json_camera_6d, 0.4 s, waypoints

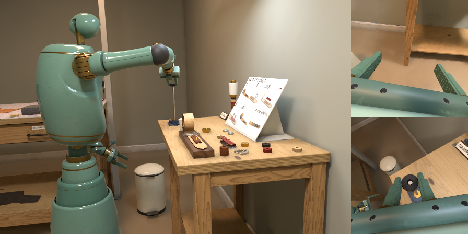R -16 -198 1681, 18 54 82, 98 -1 -20, 33. L -323 296 1867, 86 47 20, 6 28 -96, 110. Base. Camera 1201, -4 -98 -17
{"right": {"position": [-0.016, -0.198, 1.681], "rotation": [0.101, -0.843, 0.528, 0.979, -0.010, -0.204], "gripper": 0.033}, "left": {"position": [-0.323, 0.296, 1.867], "rotation": [0.509, -0.834, -0.214, 0.062, 0.283, -0.957], "gripper": 0.110}, "base": [0.000, 0.000, 0.000]}

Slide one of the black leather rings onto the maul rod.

{"right": {"position": [-0.011, -0.069, 1.703], "rotation": [0.101, -0.844, 0.527, 0.979, -0.010, -0.204], "gripper": 0.022}, "left": {"position": [-0.323, 0.296, 1.867], "rotation": [0.509, -0.834, -0.214, 0.062, 0.283, -0.957], "gripper": 0.110}, "base": [0.000, 0.000, 0.000]}
